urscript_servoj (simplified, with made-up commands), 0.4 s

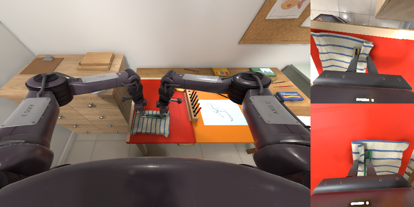R joints 80 19 -104 80 -69 1 61, 470 -42 778, -11 10 -99, -99 -1 11, 24. L joints 79 25 -103 80 -70 1 56, 484 89 777, -10 -10 -99, 99 1 -10, 28. Torso joints 710. Base. Head 0 56. Camera 128 0 1408, 56 0 -83, 0 -100 0
right: servoj([1.3895, 0.3258, -1.8111, 1.3928, -1.2058, 0.0214, 1.0644])
right: rq_move(199)
left: servoj([1.3857, 0.4344, -1.7978, 1.3990, -1.2136, 0.0255, 0.9749])
left: rq_move(190)
set_torso([0.710])
set_base([0.000, 0.000, 0.0000])
set_head([-0.0003, 0.9769])

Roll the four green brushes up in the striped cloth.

right: servoj([1.3894, 0.3297, -1.8095, 1.4011, -1.2080, 0.0199, 1.0682])
right: rq_move(218)
left: servoj([1.3852, 0.4380, -1.7967, 1.4055, -1.2147, 0.0244, 0.9776])
left: rq_move(209)
set_head([-0.0026, 0.9766])
